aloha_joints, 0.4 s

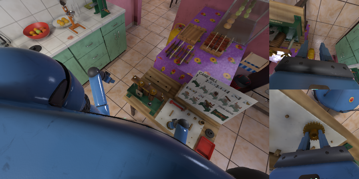R joints 5 -17 93 3 -71 -36, 329 -226 798, 9 5 -99, -50 87 0, 31. L joints 40 -3 116 21 -97 -49, 421 396 1014, 41 -11 -90, 26 97 0, 41. Torso joints 825. Base. Camera 88 26 1731, 41 19 -89, 41 -91 0
[0.690, -0.058, 2.033, 0.361, -1.700, -0.852, 0.43, 0.092, -0.296, 1.625, 0.060, -1.242, -0.635, 0.33, 0.825, 0.000, 0.000, 0.000]

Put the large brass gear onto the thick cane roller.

[0.692, -0.059, 2.033, 0.362, -1.700, -0.854, 0.43, 0.078, -0.322, 1.726, 0.057, -1.317, -0.616, 0.18, 0.826, 0.000, 0.000, 0.000]
